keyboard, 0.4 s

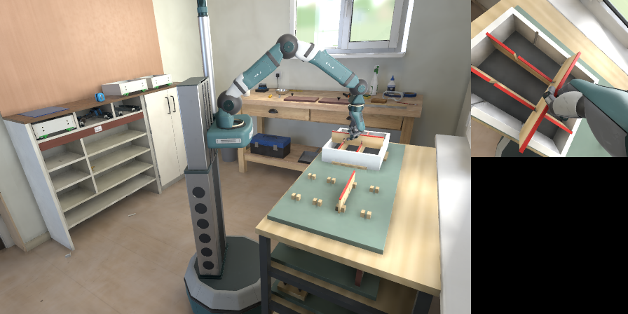R 497 468 1257, -48 79 39, 59 62 -52, 0, tips 41 80 89, 22 65 125, 5 40 64. Base. Camera 588, -3 40 92, 100 6 0

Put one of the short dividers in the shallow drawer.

> d1 f22 w2
